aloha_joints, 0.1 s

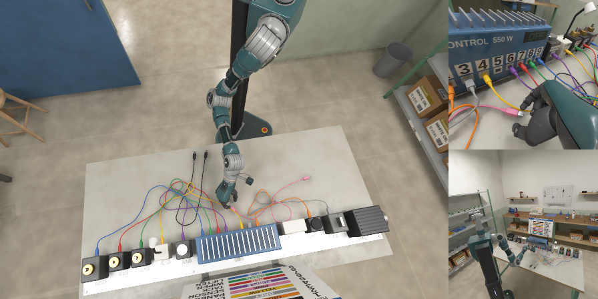R joints -25 15 52 99 5 -57 73, 218 -632 36, 40 -9 -91, -24 -97 -1, 15, tips 15 26 124, 15 68 125, 6 43 74, -10 41 65, -21 39 60. Torso joints 806. Base. Camera 277 -820 1142, -19 34 -92, 86 51 1
[-0.434, 0.268, 0.910, 1.719, 0.088, -0.991, 1.270, 0.15, 0.015, 0.026, 0.124, 0.015, 0.068, 0.125, 0.006, 0.043, 0.074, -0.010, 0.041, 0.065, -0.021, 0.039, 0.060, 0.806, 0.000, 0.000, 0.000]

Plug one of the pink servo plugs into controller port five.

[-0.414, 0.286, 0.895, 1.711, 0.076, -1.017, 1.266, 0.15, 0.015, 0.026, 0.124, 0.015, 0.068, 0.125, 0.006, 0.043, 0.074, -0.010, 0.041, 0.065, -0.021, 0.039, 0.060, 0.806, 0.000, 0.000, 0.000]
